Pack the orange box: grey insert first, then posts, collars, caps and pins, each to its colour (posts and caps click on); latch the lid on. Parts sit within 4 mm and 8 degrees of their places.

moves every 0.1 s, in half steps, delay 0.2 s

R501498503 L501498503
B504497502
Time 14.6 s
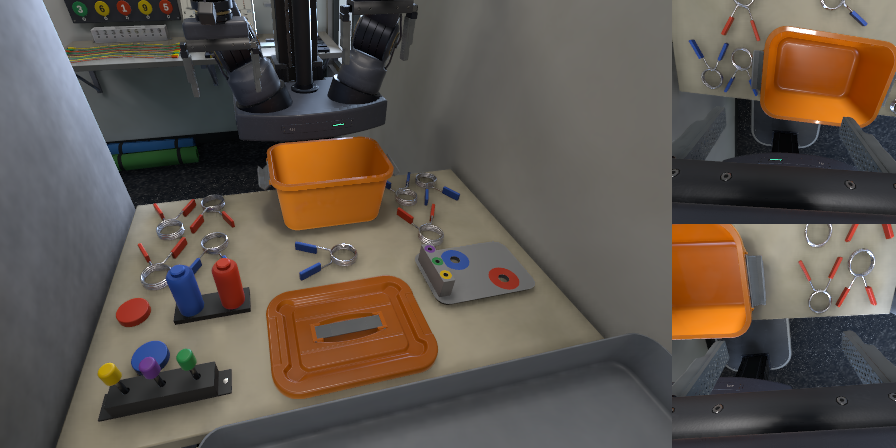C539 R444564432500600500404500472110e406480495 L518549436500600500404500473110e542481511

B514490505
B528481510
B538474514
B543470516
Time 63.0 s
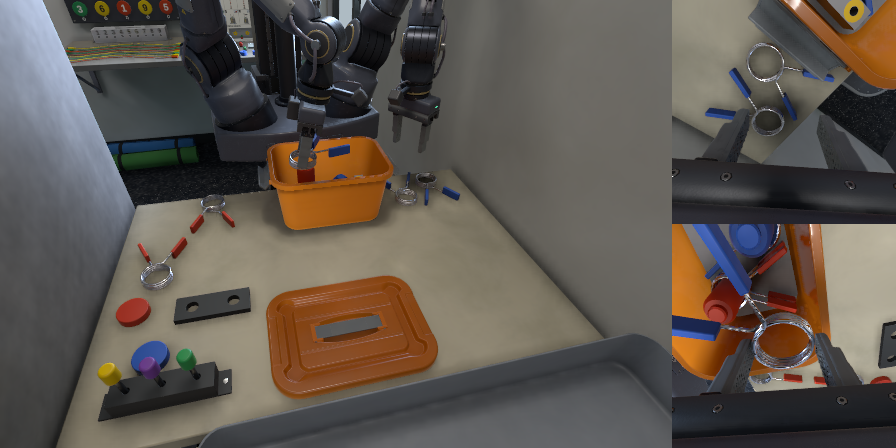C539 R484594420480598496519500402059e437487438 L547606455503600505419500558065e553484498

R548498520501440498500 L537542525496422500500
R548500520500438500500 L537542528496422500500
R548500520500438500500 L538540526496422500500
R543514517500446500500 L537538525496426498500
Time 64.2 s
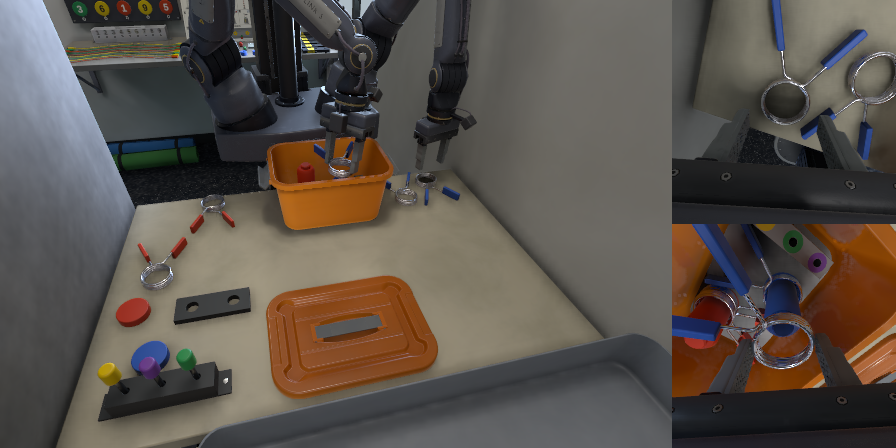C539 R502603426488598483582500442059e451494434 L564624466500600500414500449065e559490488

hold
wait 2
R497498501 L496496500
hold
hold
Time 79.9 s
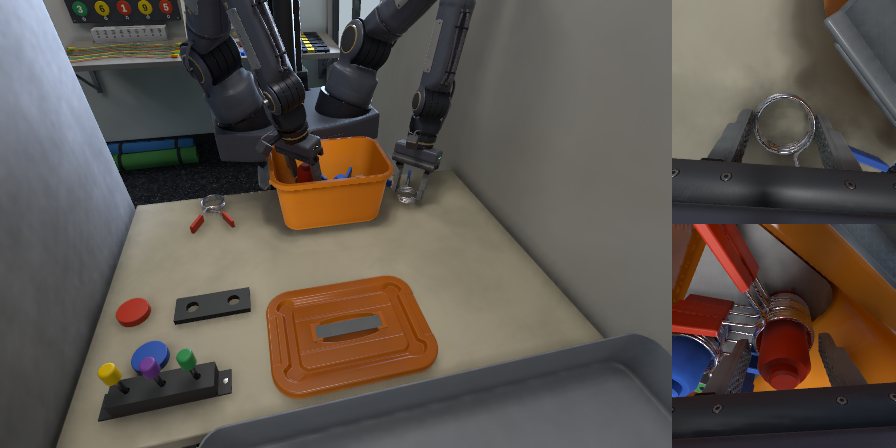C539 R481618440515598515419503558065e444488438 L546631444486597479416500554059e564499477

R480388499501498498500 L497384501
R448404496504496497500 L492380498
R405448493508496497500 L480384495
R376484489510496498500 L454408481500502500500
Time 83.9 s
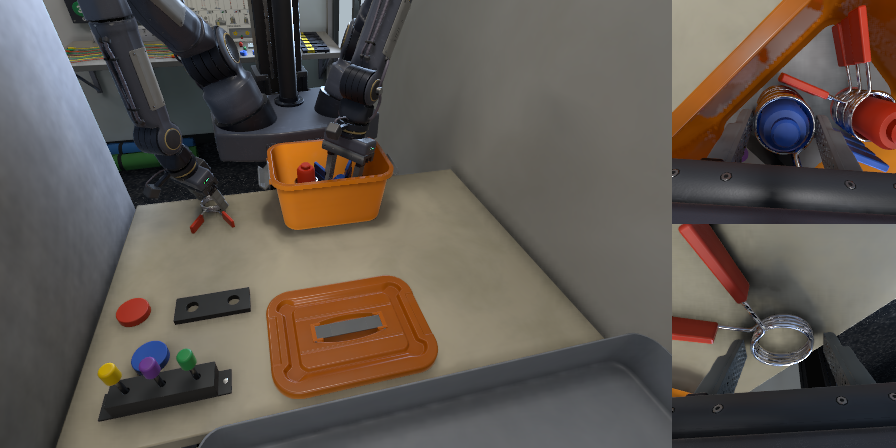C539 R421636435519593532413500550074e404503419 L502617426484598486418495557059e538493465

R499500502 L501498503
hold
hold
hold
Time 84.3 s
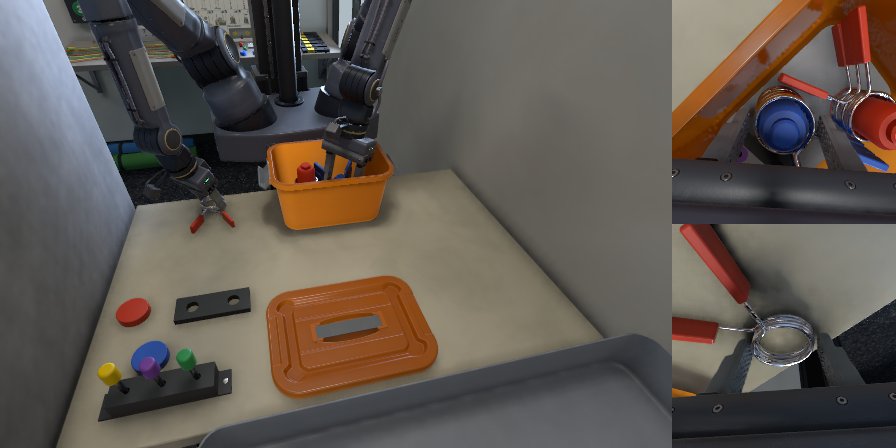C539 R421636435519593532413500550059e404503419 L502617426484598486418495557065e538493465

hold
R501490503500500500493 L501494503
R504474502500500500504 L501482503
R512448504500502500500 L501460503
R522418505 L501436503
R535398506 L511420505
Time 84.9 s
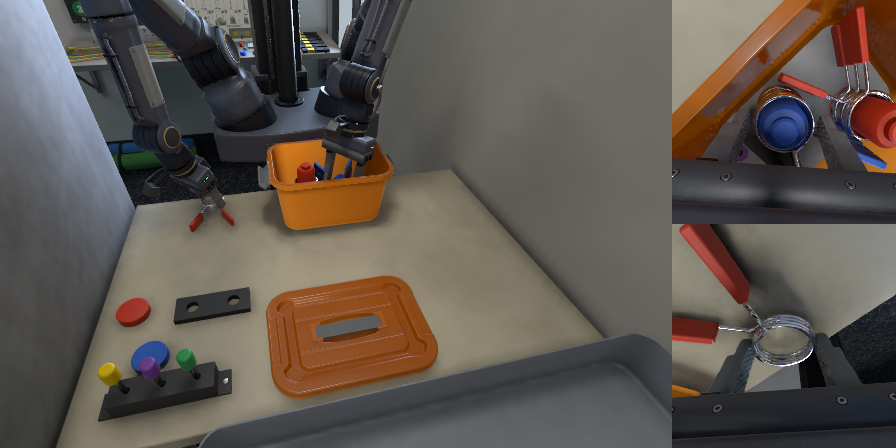C539 R421632435519593533413500550059e405498424 L502615426484598487418495557065e540491468

R544390506 L529412513501500498500
R553386506500502500500 L558424523504500496500
R557388506 L588456535505500494500
R572408507503504499500 L605482542506500492500
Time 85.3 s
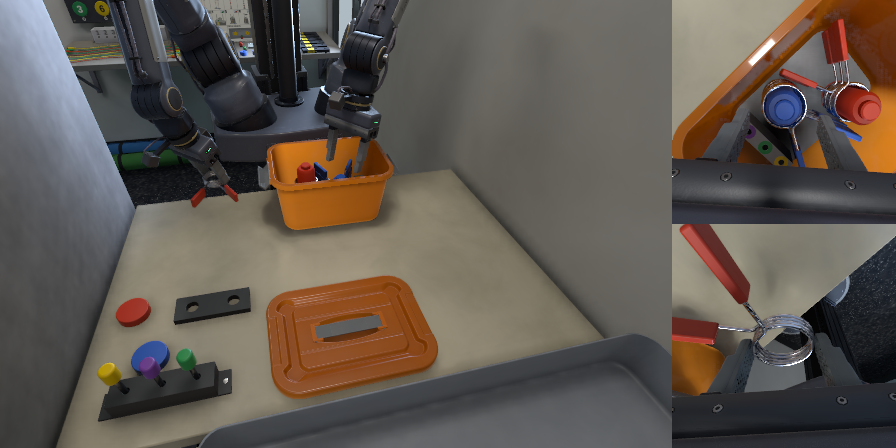C539 R429611435519593532414500551059e406482448 L506598428485598487418495557065e546485485

R595440507503504499500 L610490544506500492500
R615468511500504500500 L614490544509500491500
R622488512500504500500 L613488543509500491500
R624498511499506497500 L610488544506500492500
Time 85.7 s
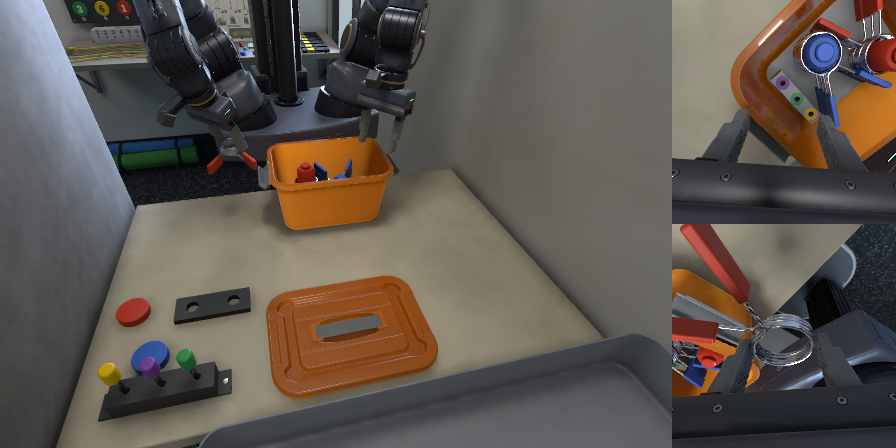C539 R443595437519593532415499553059e404479458 L525594435490599491418497557065e551483496

R626500512499506497500 L612488545506500492500
R613512512499506497500 L605488542507500490500
R588536508 L594490536506500492500
R554548505 L571492529505500494500
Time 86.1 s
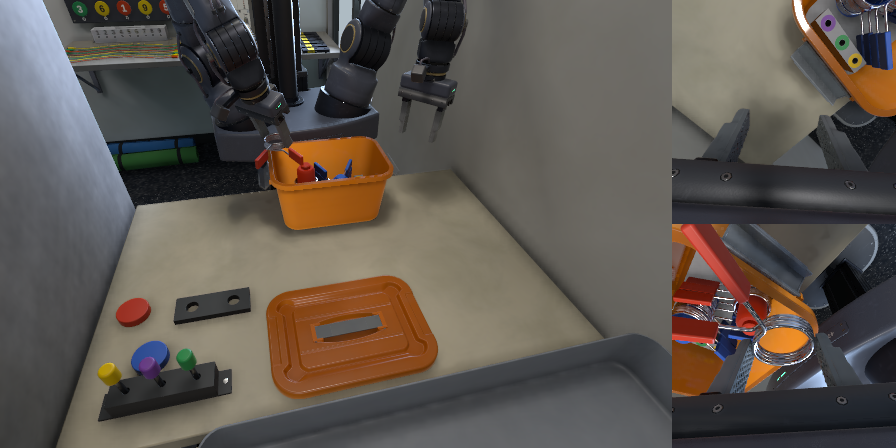C539 R472594439520593531417499556059e421480450 L552591446496600497418498557065e552482508

R523542503501502498500 L548494520
R504528500 L525496513502500496500
hold
L499498502
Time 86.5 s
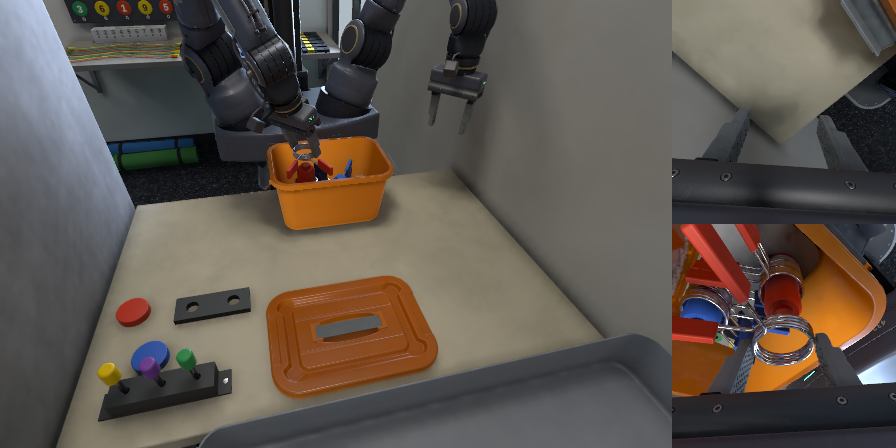C539 R482602440521593531418499557059e430484443 L566590451499600500418499557065e552482510

R497500501
hold
hold
hold
R497498501 L496498500
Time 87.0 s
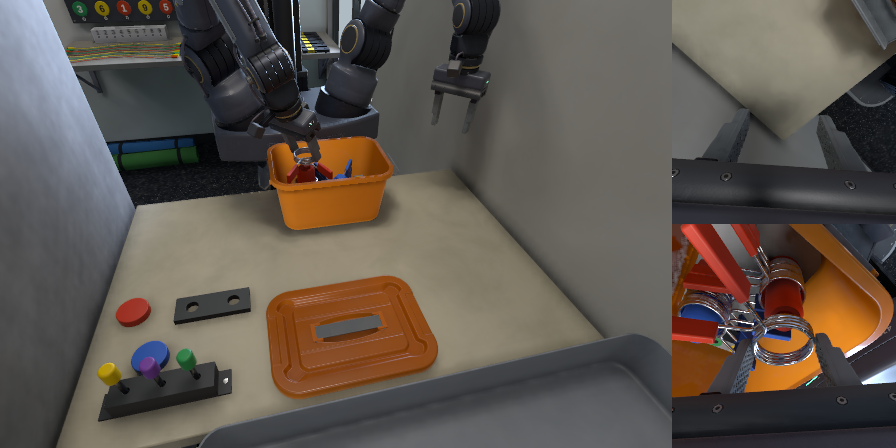C539 R482603440522592531418500557059e431484442 L567590451500600500418500557065e552482511

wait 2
R497500501
hold
R497500501498500499500
R499510502492498498500
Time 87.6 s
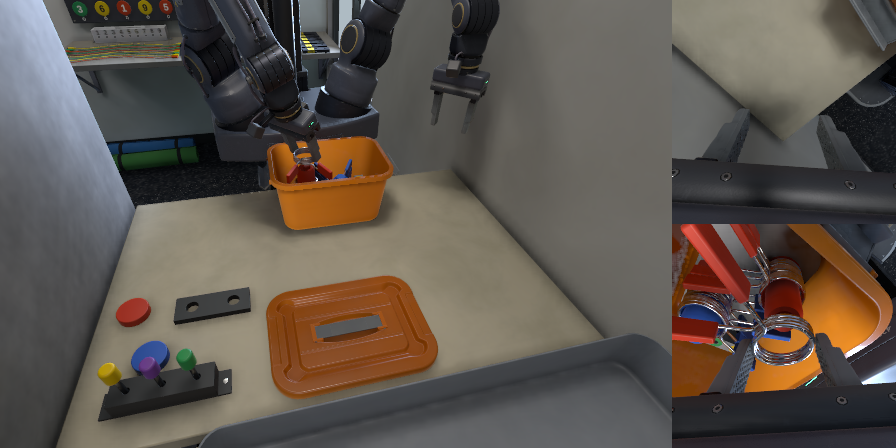C539 R481603440522593531418500557059e431484442 L566590451500600500418500557065e552482510

R498524504486498497500
R498532504488498496500
R497536501
R497542501
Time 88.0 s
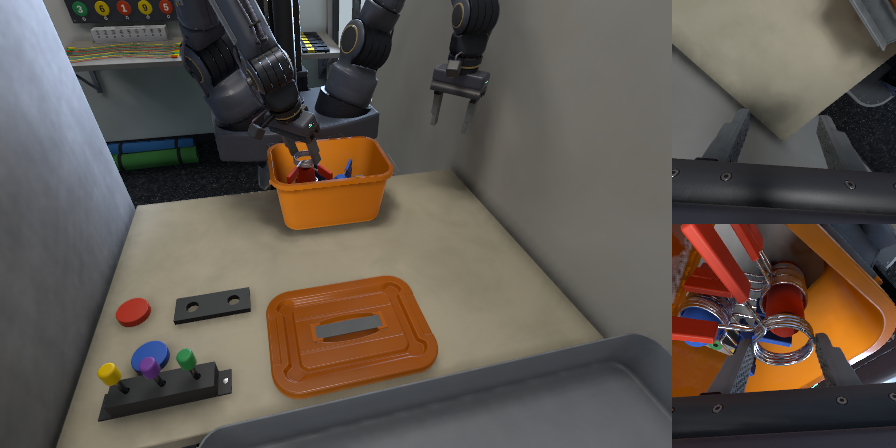C539 R481607440522594526418504556059e433484441 L566590451500600500418500557065e552482510

R497542501
R499532502
R499520502
R499508502
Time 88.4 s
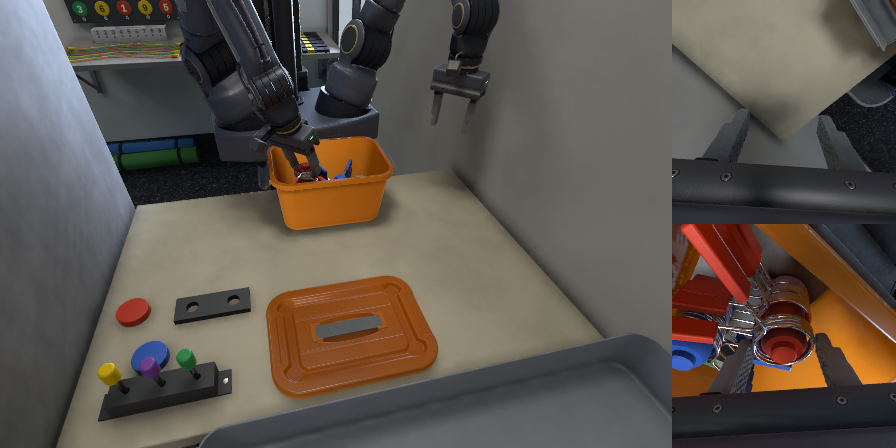C539 R481615440523594525417505556059e436488435 L566590451500600500418500557065e552482510

R497502501
hold
hold
R499500502500500500510
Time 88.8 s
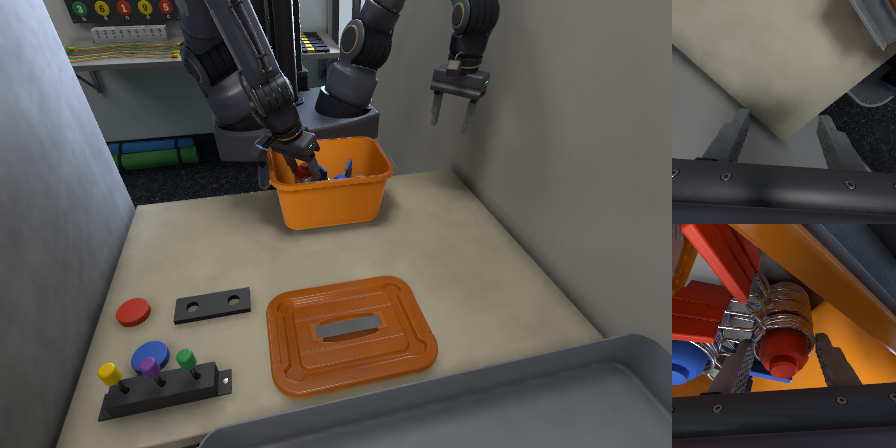C539 R481618440523594525417506556059e438490433 L566590451500600500418500557065e552482510

R499500502500500500506
hold
hold
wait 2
R500496500
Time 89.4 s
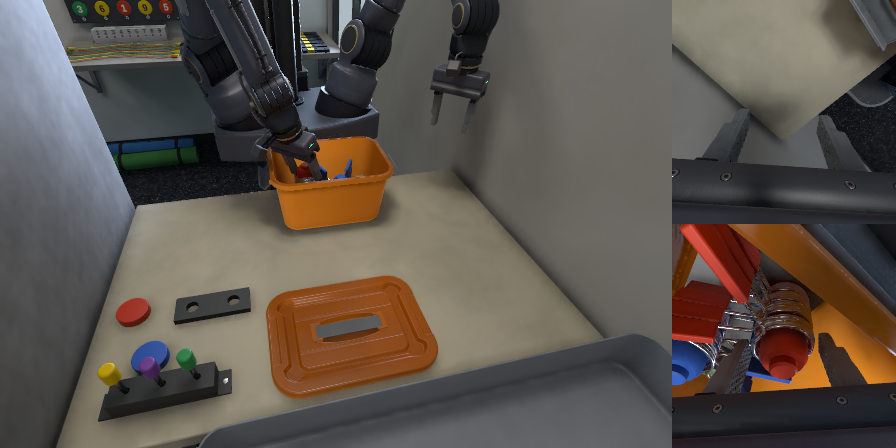C539 R481618440523594525417505556065e438490433 L566590451500600500418500557065e552482510

R500486500
R497472501
R497446501
R495422497
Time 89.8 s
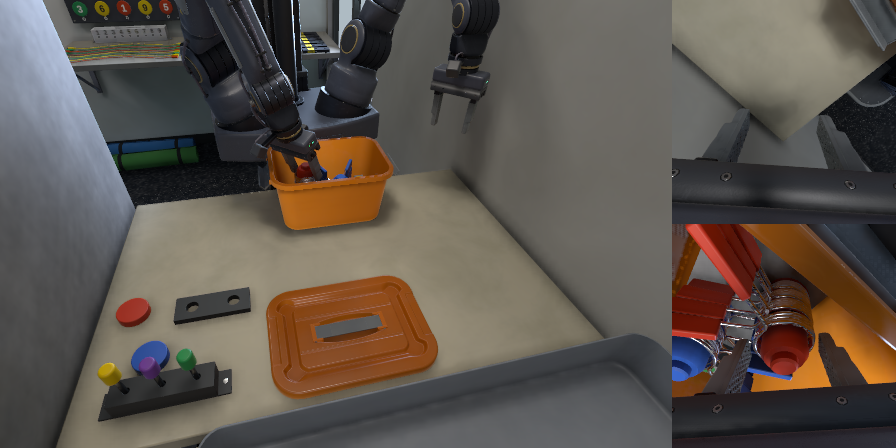C539 R481615440523594525417506556065e436488435 L566590451500600500418500557065e552482510

R480408478499500502500
R460414455496500504500
R437448426493498505500
R422482407492498507500
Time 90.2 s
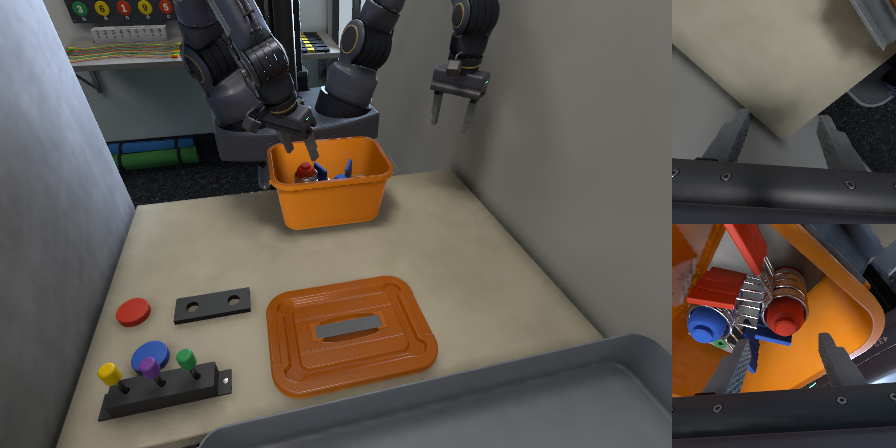C539 R477597435522595523417505556065e424480449 L566590451500600500418500557065e552482510

R414502396493500510500
R410510394491500509500
R413520398491498509500
R412530400491498509500
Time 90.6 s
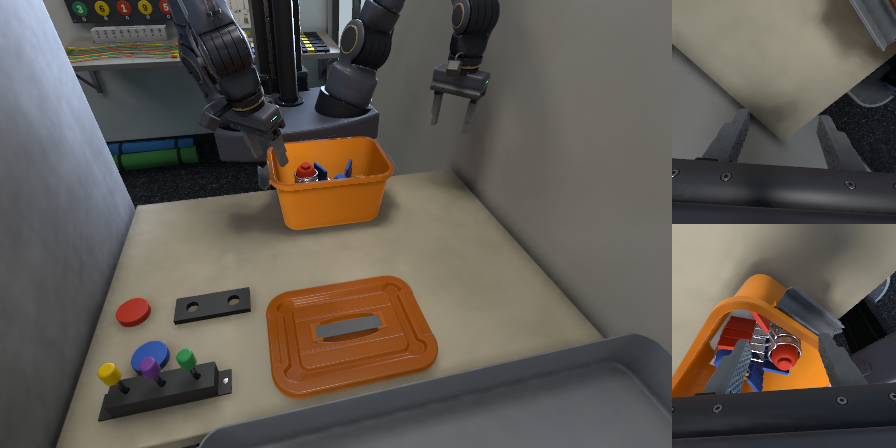C539 R460596415517597518417504555065e419481447 L566590451500600500418500557065e552482510

R419540403492500507500
R419546403492500507500
R420548406489498508500
R420548406489498508500
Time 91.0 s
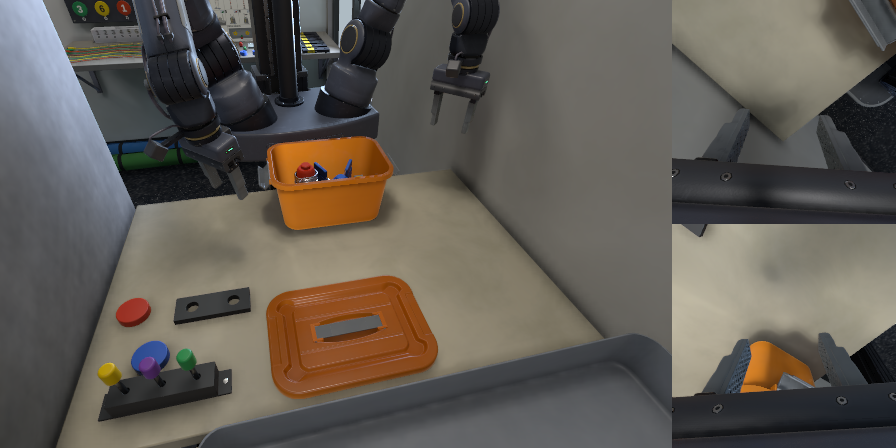C539 R443604393511598513416502555065e419487435 L566590451500600500418500557065e552482510

R419548403492500507500
R419550403492500507500
R419550403489500508500
R422548407489500508500
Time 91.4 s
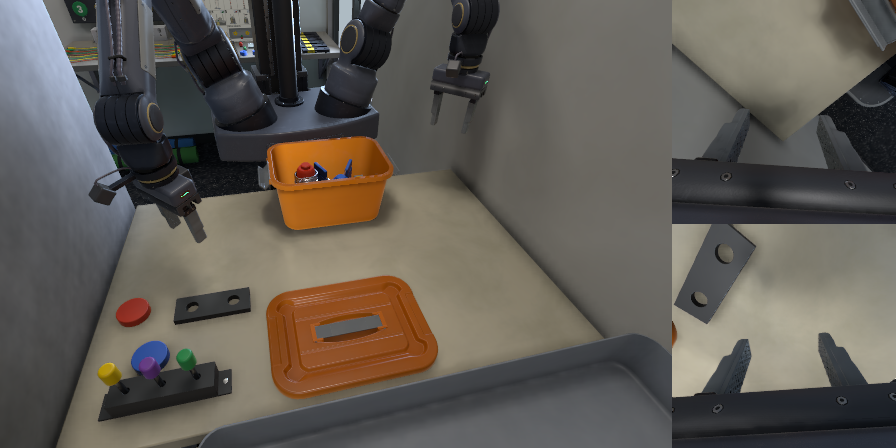C539 R426614373506600508416501554065e418498421 L566590451500600500418500557065e552482511

R429542415492500507500
R438536424493500505500
R457524447494500504500
R475514470
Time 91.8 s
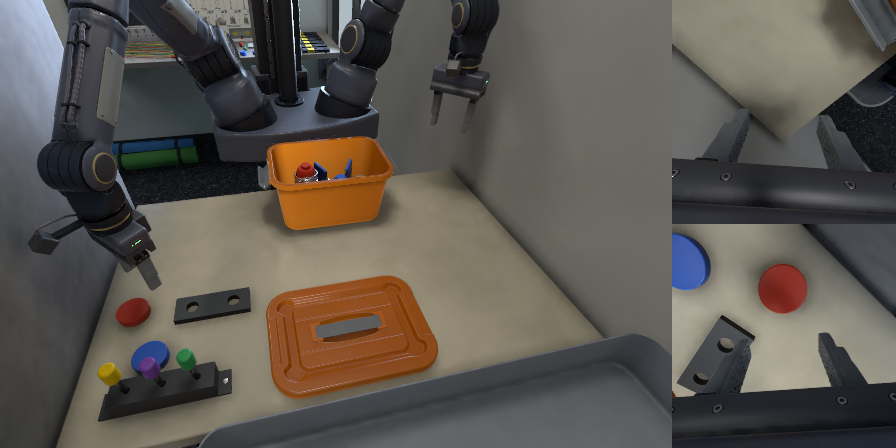C539 R410623354501600502416500554065e415511410 L566590451500600500418500557065e552482511

R491506487497500501500
hold
hold
hold
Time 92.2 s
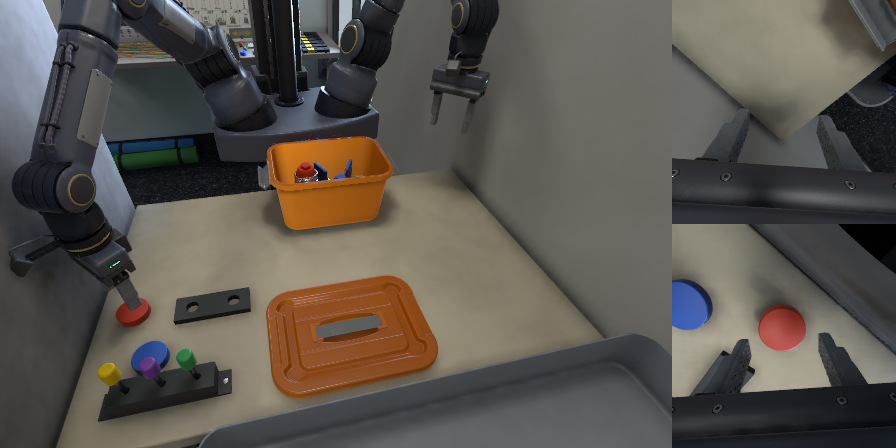C539 R407626350500600501416500554065e413515408 L566590451500600500418500557065e552482511

hold
hold
R501496503
hold
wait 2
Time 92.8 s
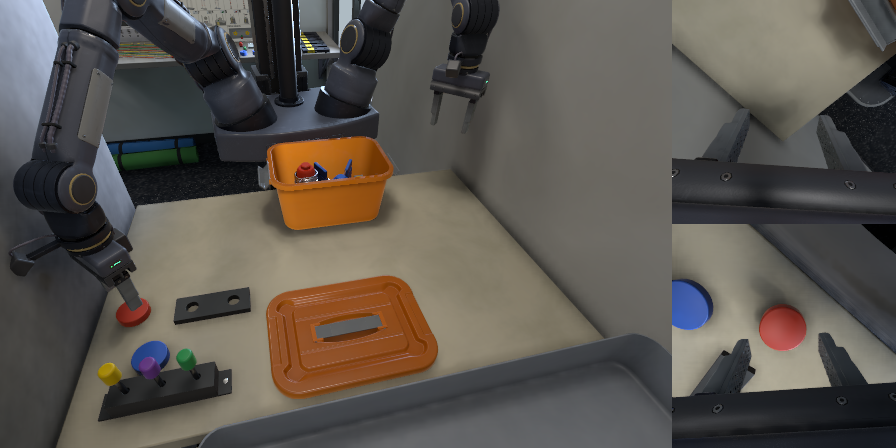C539 R407625350500600500416500554065e414515408 L566590451500600500418500557065e552482511

R502518501500500500507
R504536502
R502548501
R499548502
R499534502
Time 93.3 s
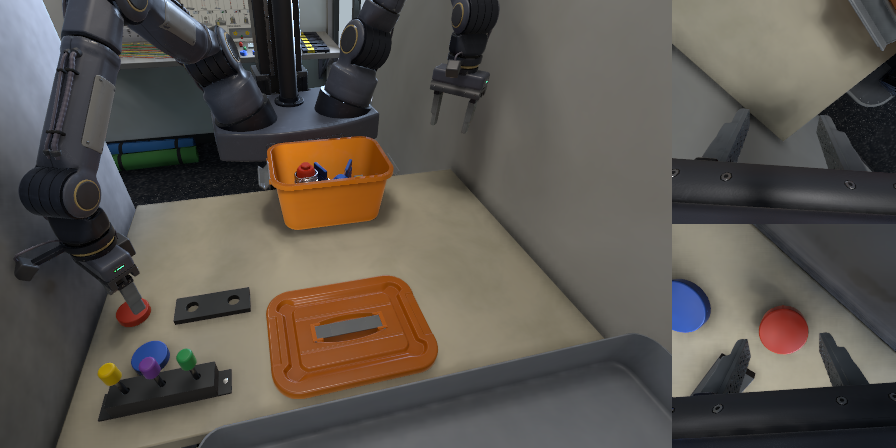C539 R408630350500600501416500554072e414519406 L566590451500600500418500557065e552482511

R501520503
R499506502
R499502502
hold
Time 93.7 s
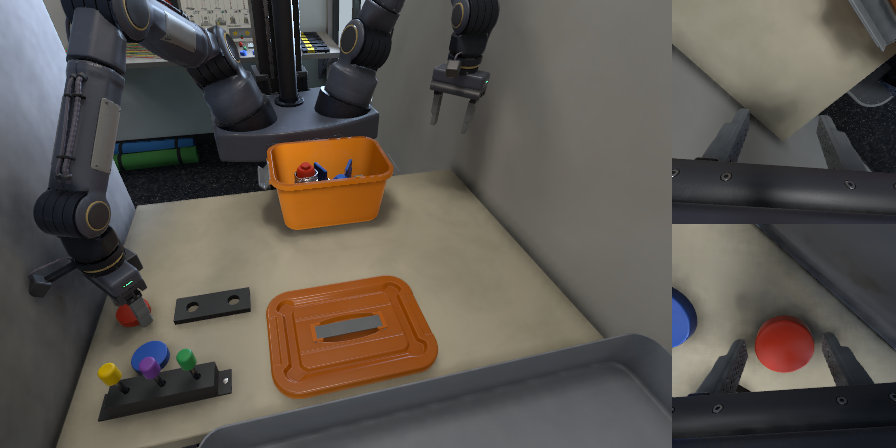C539 R408637350500600501416500554072e414522404 L566590451500600500418500557065e552482511

hold
R499498502497500501460
R499498502497500501460
R499498502500500500460
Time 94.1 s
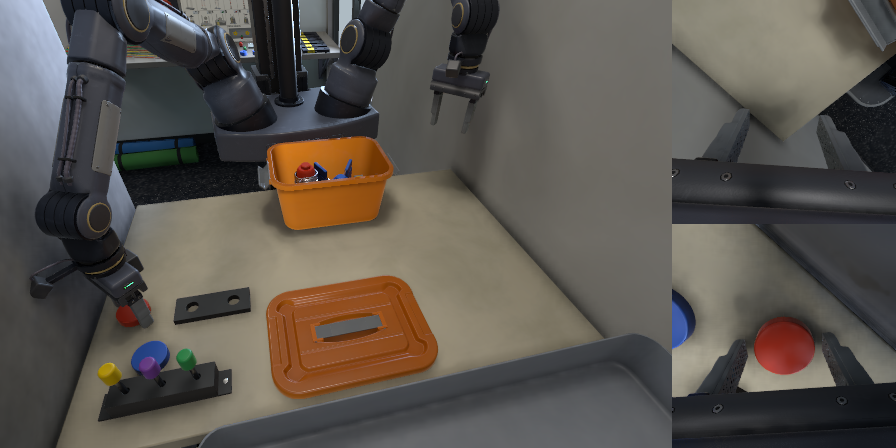C539 R407637350500600500416500554072e414522404 L566590451500600500418500557065e552482511

hold
R501498503500500500460
R501498503500500500490
R501496503500500500490
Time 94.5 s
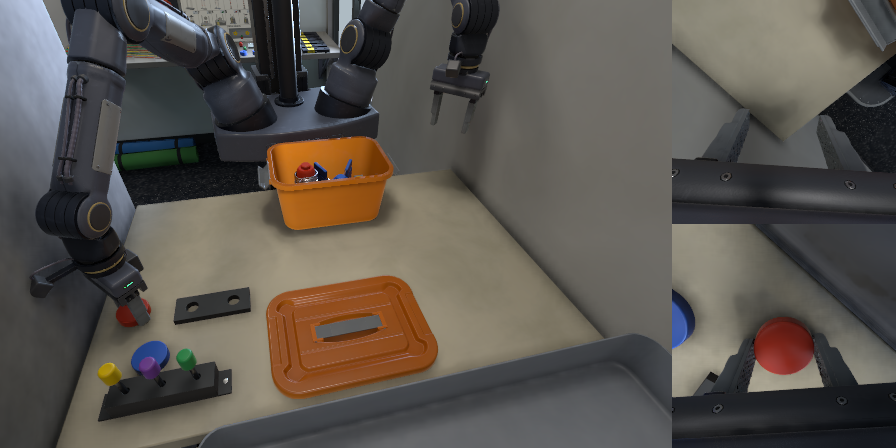C539 R407637350500600500416500554054e414522404 L566590451500600500418500557065e552482511

R502482505500500500490
R511464514
R532448539
R553438565
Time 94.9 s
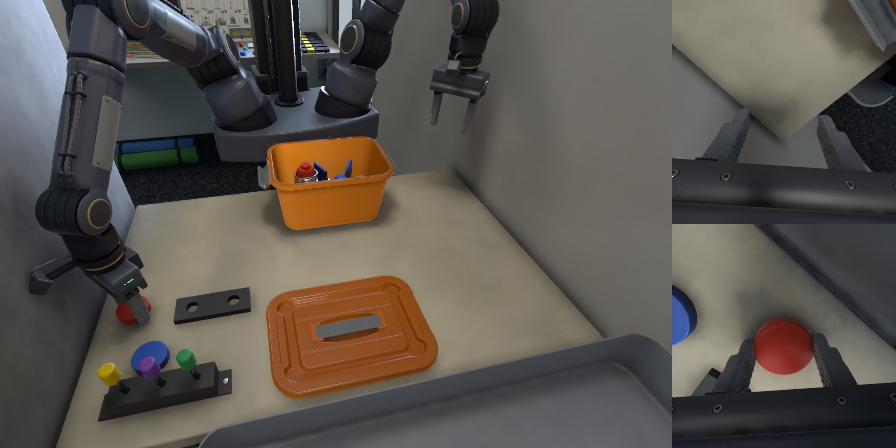C539 R408634351500600500416500554054e414519406 L566590451500600500418500557065e552482511

R568434583
R574436593
R577440597
R577440597
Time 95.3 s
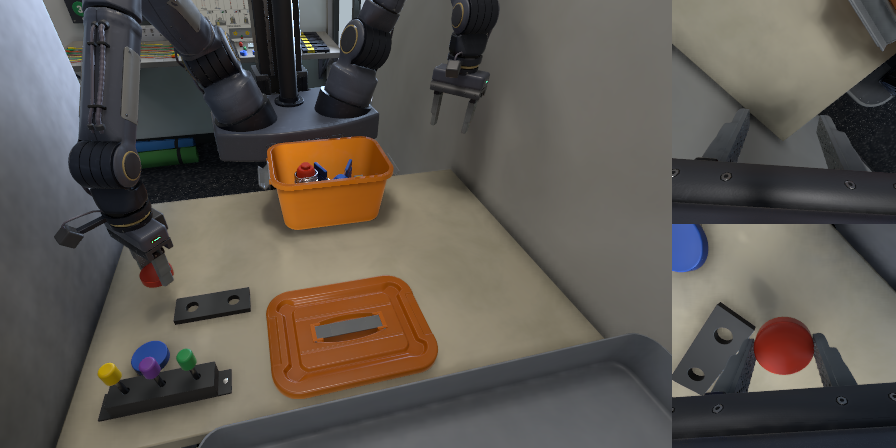C539 R421621367500600499416500554054e421502417 L566590451500600500418500557065e552482511

R578440598
R577442595
R577440597
R576440594
